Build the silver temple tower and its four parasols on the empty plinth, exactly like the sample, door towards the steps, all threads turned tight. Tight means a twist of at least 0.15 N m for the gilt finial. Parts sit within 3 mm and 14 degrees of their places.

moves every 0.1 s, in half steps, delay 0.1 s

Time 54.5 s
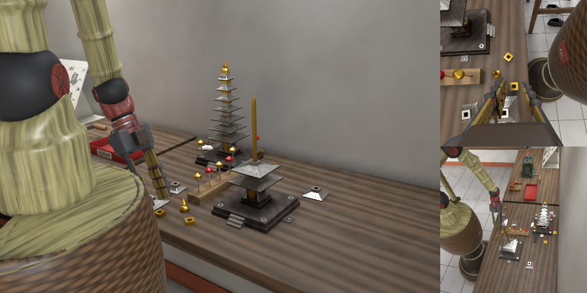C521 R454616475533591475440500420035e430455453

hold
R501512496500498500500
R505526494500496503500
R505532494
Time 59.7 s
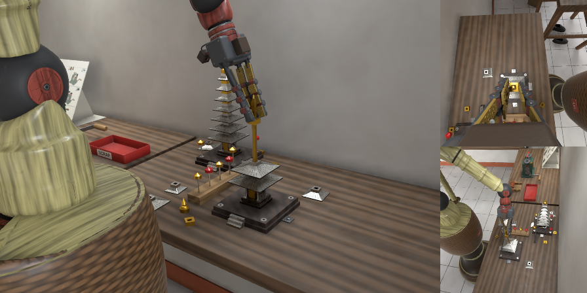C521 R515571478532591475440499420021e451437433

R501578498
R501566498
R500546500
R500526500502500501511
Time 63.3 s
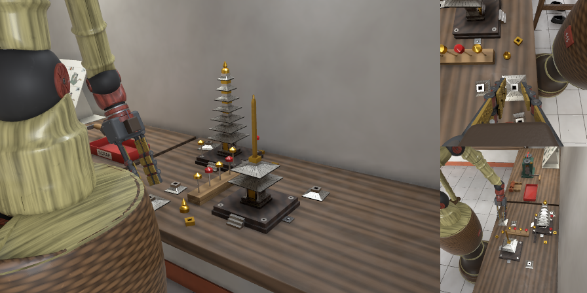C521 R446613490534591477443500418035e425456458

hold
R500508497
R500518497
R498524496
R498524499
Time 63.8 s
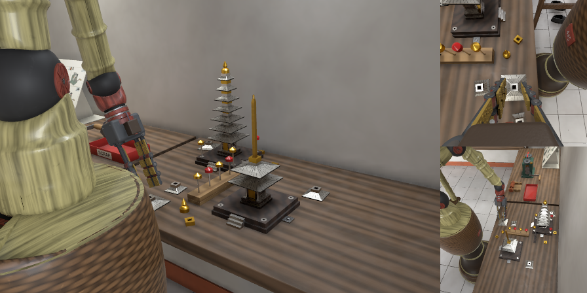C521 R446616490533591477442500418035e425459460

R498522499
R500518497500500500465
R500510497
hold
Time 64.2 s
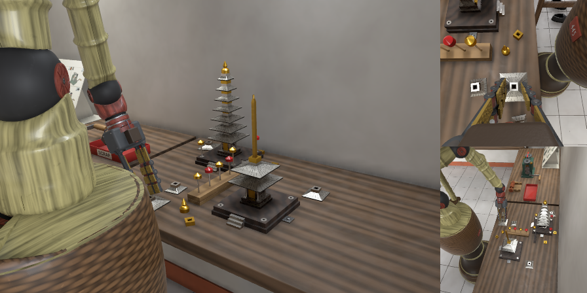C521 R446620490534591476442500418035e425461462

R500498497
hold
hold
hold
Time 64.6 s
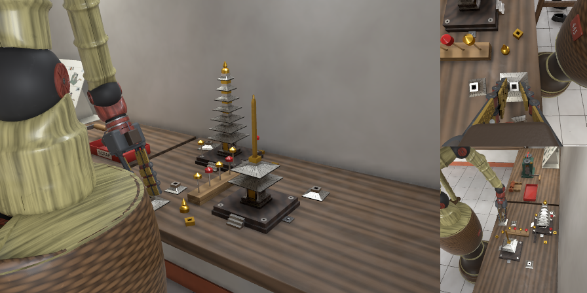C521 R445621490534591476442500418026e425462462

hold
hold
R501478498
R504454498
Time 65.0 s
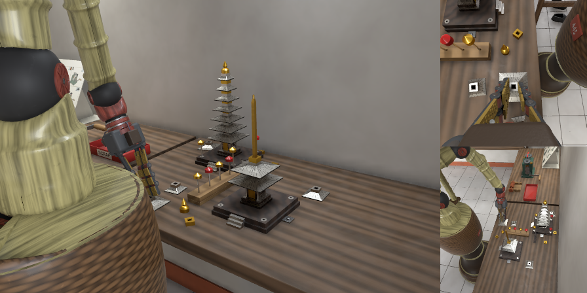C521 R445621490534591476442500418019e425462463

R515424494
R530408491
R544400490
R553400489
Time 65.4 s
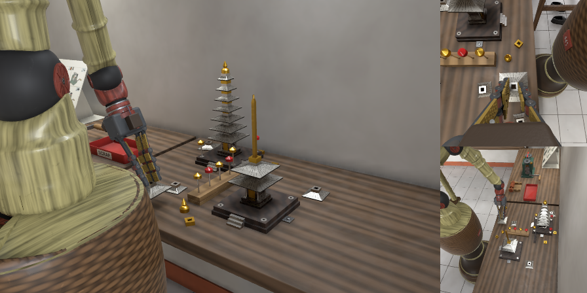C521 R450605489533592477443500418019e428449450

R557400487
R557400487
R556400489498502499500
R556400489
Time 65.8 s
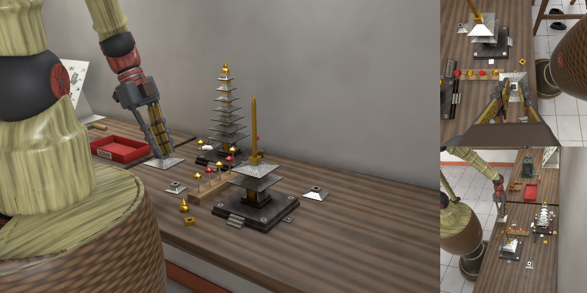C521 R460588487533592477443500418019e431441439

R557400487
R557400487
R557400487
R557400487
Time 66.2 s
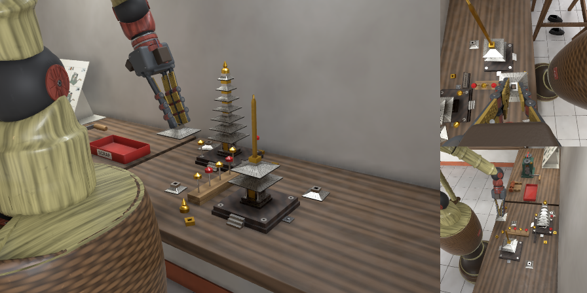C521 R471568485532592477442500418019e433432426

R557400487
R559400488500502497500
R565404486
R572414484497502497500
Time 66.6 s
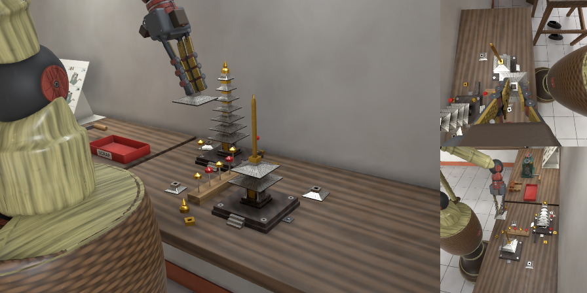C521 R483548483532592477442500419019e433427415

R586430483
R595444482
R596464480
R588478481
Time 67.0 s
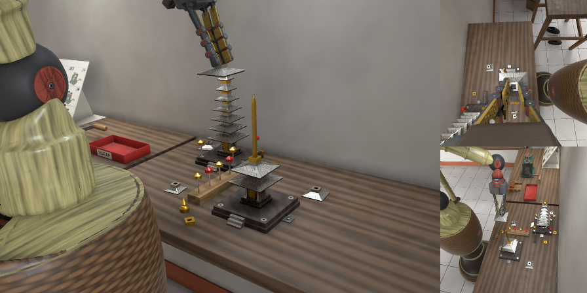C521 R502532480532592476441499419019e435425412

R568490486
R546494491
R524498493
R507498495501500498500
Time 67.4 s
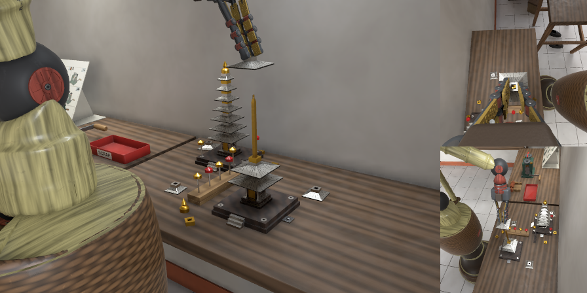C521 R514531478532591476441500419019e438426414

hold
hold
hold
hold
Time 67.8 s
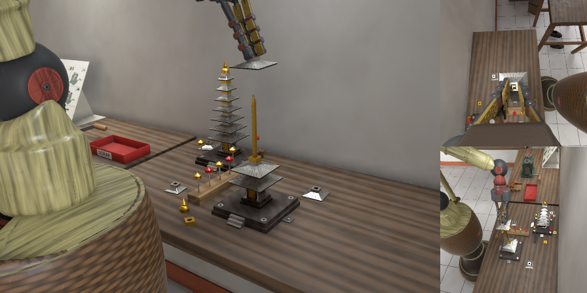C521 R515531477533591476441500419019e438426414

R501498498
R501498498
hold
hold
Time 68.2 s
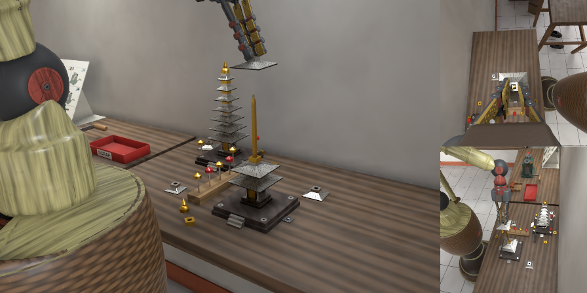C521 R515531478533591476441500419019e438426415

R500516497
R500536497500502500500
R498554499
R498558499
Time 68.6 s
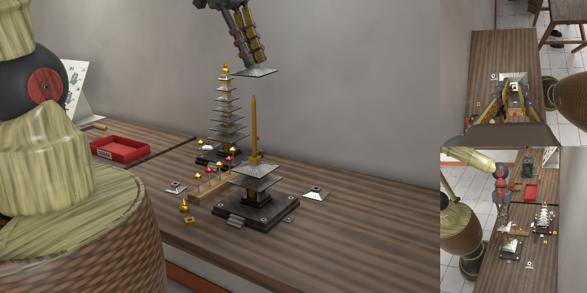C521 R515536478533591475440500420019e439426416

R500556497
R498548496
R498536496
R500528497
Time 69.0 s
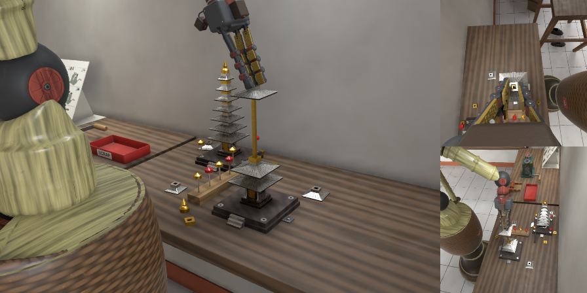C521 R515548478533591475440500420019e442429420

R500528497
R500536497
R501554498
R501576498
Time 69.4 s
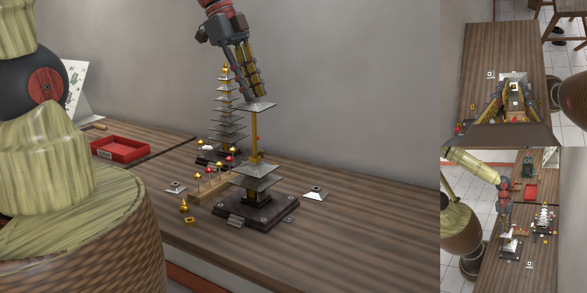C521 R515555478533591475440500420019e444431423

R501590498
R501592498
R501584498
R501574498
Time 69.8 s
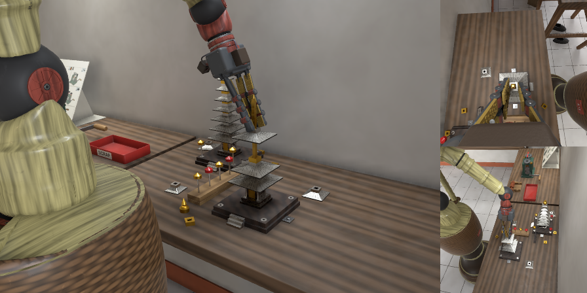C521 R515575478533591475440499420019e450437432

R501552498
R501532498501500498513
R501514498
hold
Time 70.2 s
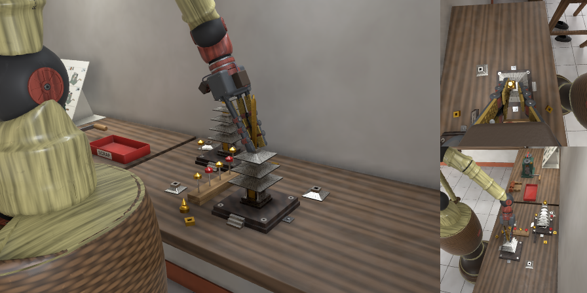C521 R515585478533591475440500420020e454443438

R501500498502500501500
hold
hold
R499498494
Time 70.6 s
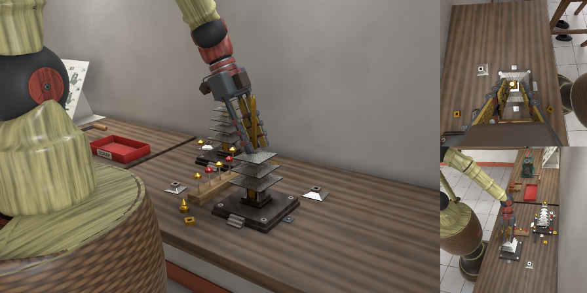C521 R515585478533591476440500420032e454443438

hold
hold
hold
R485490509
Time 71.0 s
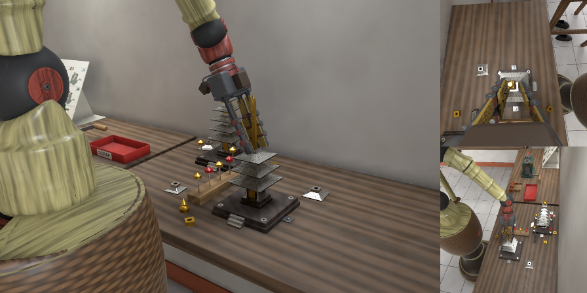C521 R515585478533591476440500420032e454442437

R468480523500500500497
R457474537
R459478547502500501500
R486500561505498507500
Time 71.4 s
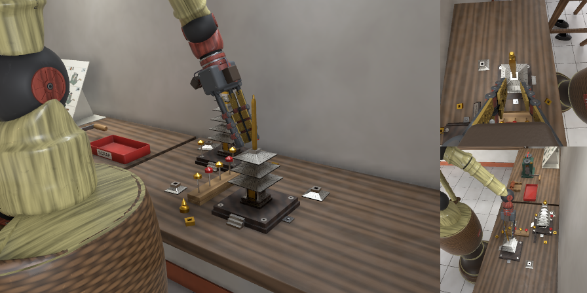C521 R508582484533591476440501420032e451441438

R519526572508496512500
R542544581510496516500
R549548589512496517500
R549550592514494517500
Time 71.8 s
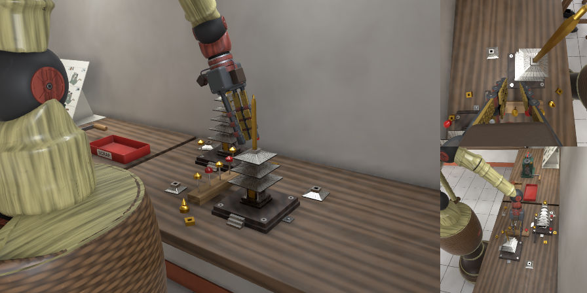C521 R513589502524595482442499419029e459449450

R547550591514494517500
R547548591514494517500
R549548592514494517500
R550550590514494517500
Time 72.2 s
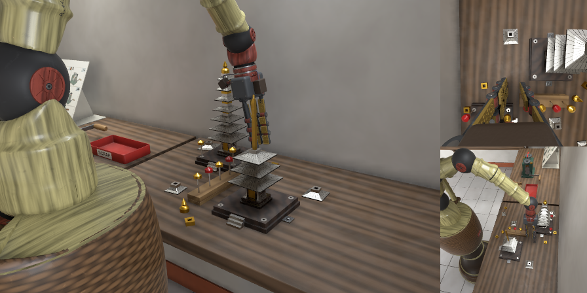C521 R521599520514599489445499417029e468458460

R549552589513494516500
R545552581513494513500
R537552569511496512500
R524546540509498508500
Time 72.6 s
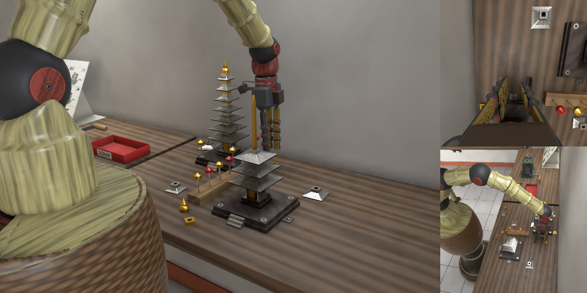C521 R531610538503600497448498414029e479474471

R513536516
R504518501
R501504498
hold
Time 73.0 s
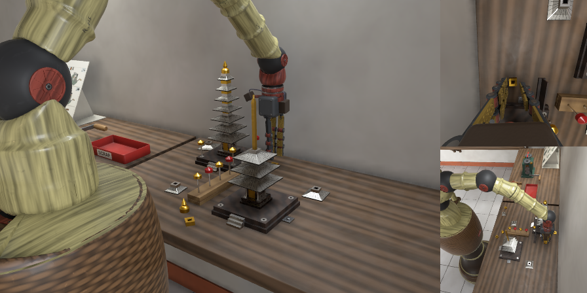C521 R533617542500600499449500414029e483482474

hold
R503514497502498501500
R503528497
R503534497
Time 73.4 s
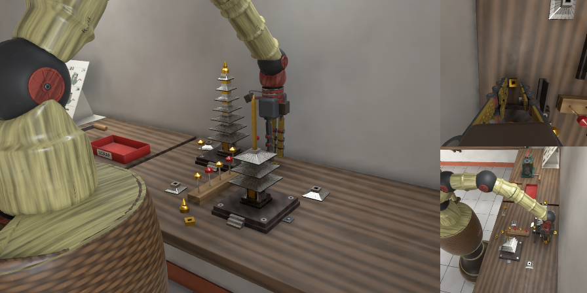C521 R533619542500600500449500414029e484483474

R503528500501500498471
R501516498
R500506497
hold
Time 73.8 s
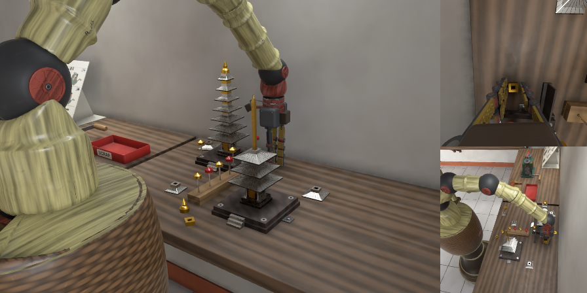C521 R533625542500600500450500414029e485488476

hold
R500496497
hold
hold
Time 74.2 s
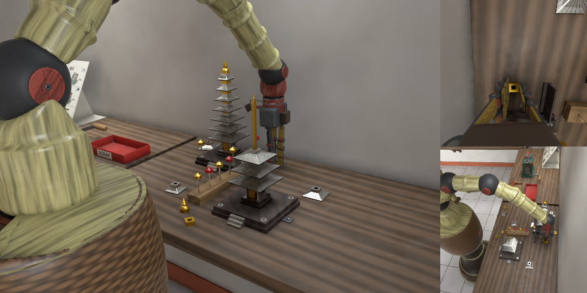C521 R533625542500600500449500414022e485488476

hold
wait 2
R500494497
hold
hold
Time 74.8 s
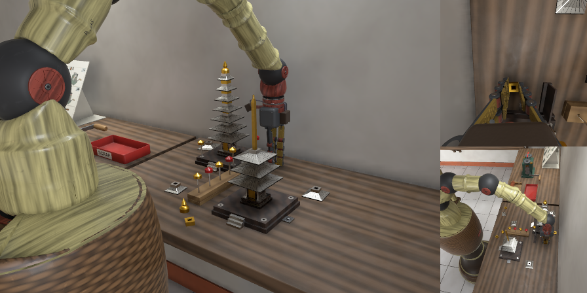C521 R533625542500600500449500414021e485488476

hold
R500476497
R498454493
R496426483
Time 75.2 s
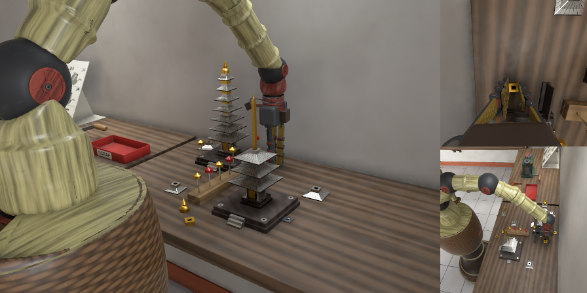C521 R533621542501600501449501414021e484484474

R493410468
R490400458499502502500
R488400449499504502500
R487404446
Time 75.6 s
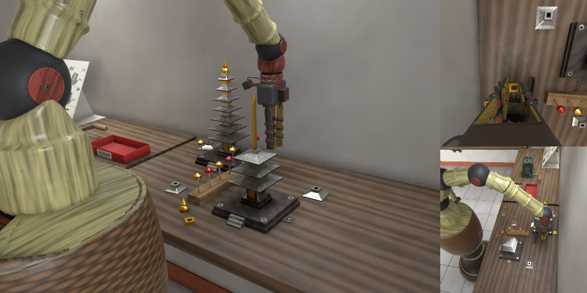C521 R531604536501600501449501414021e481473469

R487402446499504502500
R488404446
R488402446499504502500
R486402445
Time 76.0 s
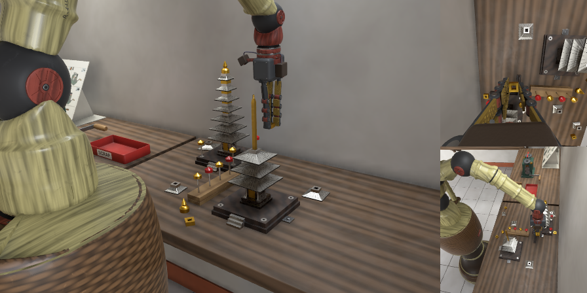C521 R529585525501600501447502415021e475457457

R486402445499504502500
R486402445
R488402446
R489402444497504500500
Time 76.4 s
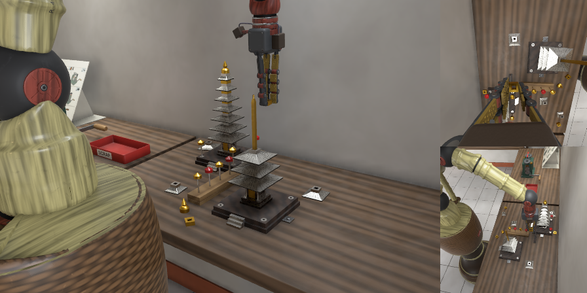C521 R526565514501600502445502417021e467444445

R487404443
R485410436499504502500
R481418428
R479430415499504502500
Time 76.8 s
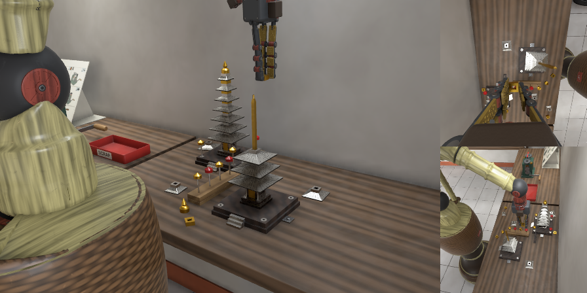C521 R523546502501600502443502418021e458434432

R478446407
R478466407
R479482415496502502500
R485492433
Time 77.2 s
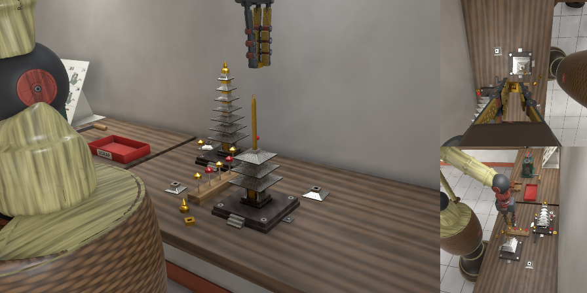C521 R518537484501600502441502419021e448427418

R490498456
R495500478
R498498490
hold
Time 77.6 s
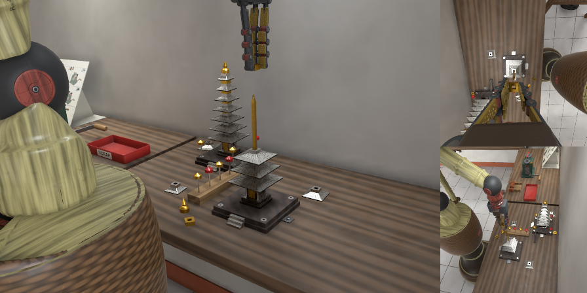C521 R517537477500600500441500419021e444426413

hold
R497516497
R497538497
R497556500500502500500
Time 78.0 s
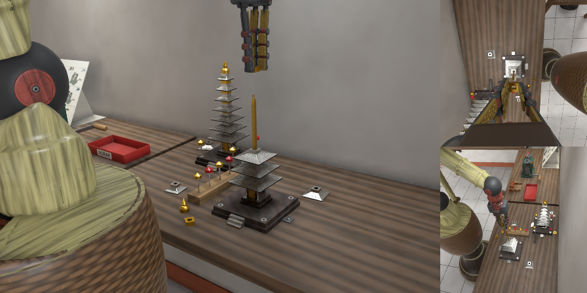C521 R516541476500600500441500419021e445426414

R499558502
R498550499
R497538497
R498530496
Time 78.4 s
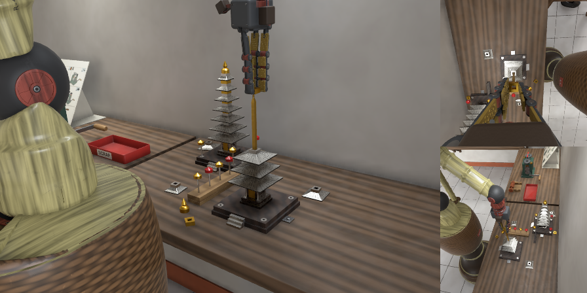C521 R516552477500600500440500420021e448429417

R500528497
R500538500
R498552499
R500574497
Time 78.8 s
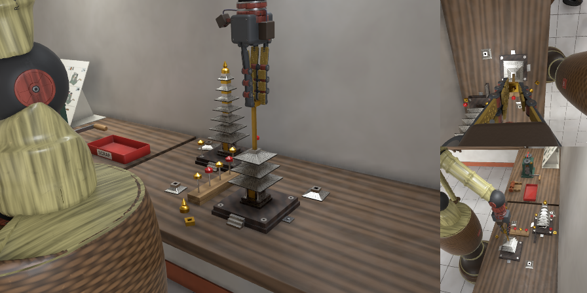C521 R516559477500600500440500420021e450430419

R500586497
R498588499
R498576499
R500554497
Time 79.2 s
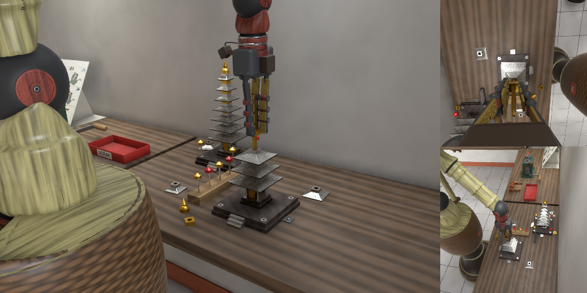C521 R516577477499600500440499420021e458435425

R500532497503500500511
R498514499
R498504499501500498500
hold
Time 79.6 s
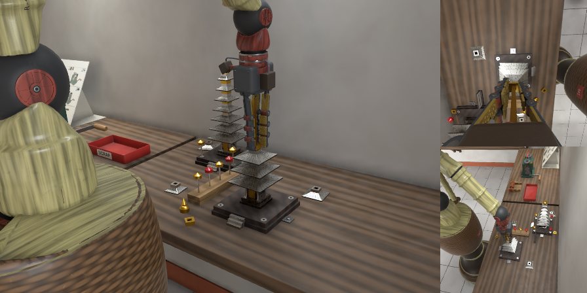C521 R516583477499600501440500420021e461438428

hold
R500498497
hold
hold
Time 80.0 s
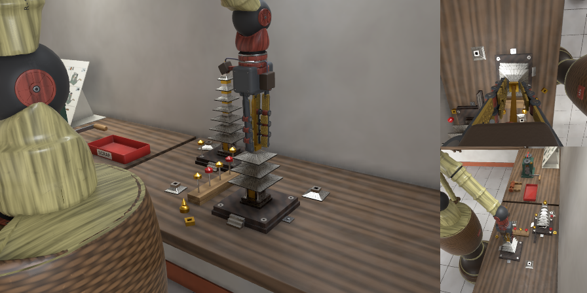C521 R516584477500600501440501420032e461439428

hold
R482488509
R465478523500500500503
R447468539
R437464552498498499503
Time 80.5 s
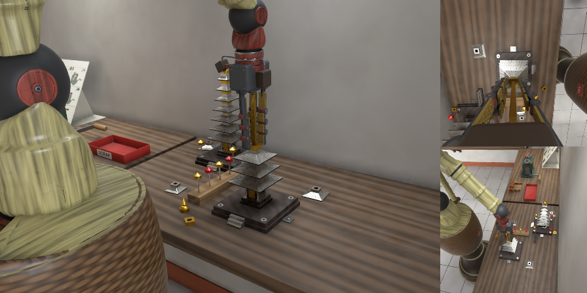C521 R513582479500600501440501420032e459438428

R437460567498496496500
R441458581495494493503
R443458588495492493500
R443460588495490493500
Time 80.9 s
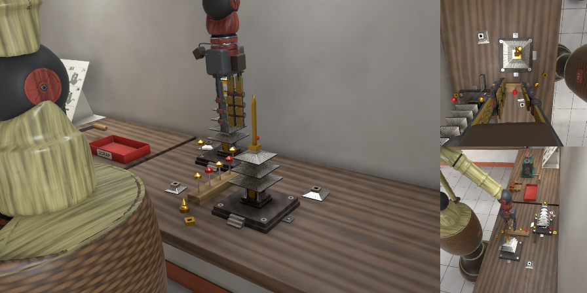C521 R501574493504600498442501418035e451435431

R443458585495490493500
R443458585495490491500
R446464588495492491500
R449472590496492492500
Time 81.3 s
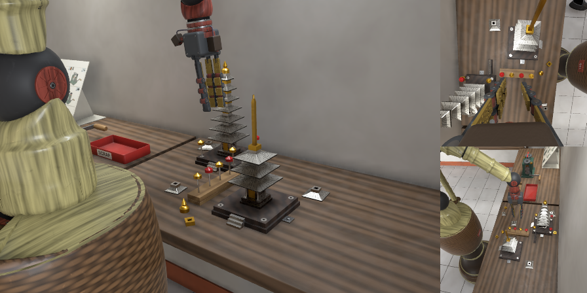C521 R487565514512599493449500414035e445436441

R456484595496490492500
R463498599496490492500
R472516601496490492500
R480530600496490492500
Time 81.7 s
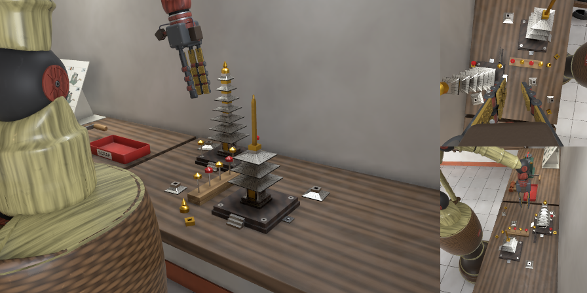C521 R478564535519598490455500411035e442442456

R487542598498490490500
R495550594498492490500
R498556591498492490500
R501556591499492492500
